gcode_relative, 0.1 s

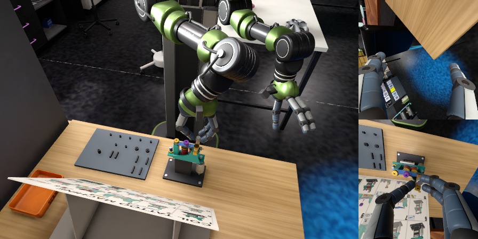R 545 134 1055, -1 5 -100, -22 97 5, 10, tips 0 -14 145, 12 12 146, -12 14 146. L 413 404 1008, 61 33 -72, -63 -34 -69, 126, tips 0 75 145, 12 -74 147, -12 -74 147. Base. Camera 952 165 1533, -68 -13 -72, -20 98 1

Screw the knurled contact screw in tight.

T1 G91 G1 X-0.1 Y-0.4 Z0.1 A0.0 B0.0 C1.0 S12.8
T1 M100 (thumb) 0.0 -1.2 0.6
